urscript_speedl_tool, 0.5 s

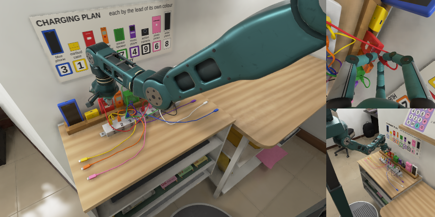R -255 464 604, -37 76 54, -42 -65 63, 15, tips 0 -18 152, 13 7 151, -13 7 151. Base. Camera 592, 1 67 74, 100 -1 0

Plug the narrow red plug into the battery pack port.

speedl(in_tool([-0.001, 0.020, -0.021, 0.00, 0.00, 0.00]), a=5)
rq_move(221)
set_thumb([0.000, 0.010, -0.001])
set_index([0.006, 0.003, 0.006])
set_middle([-0.005, 0.003, 0.006])
set_base([0.000, 0.000, 0.000])
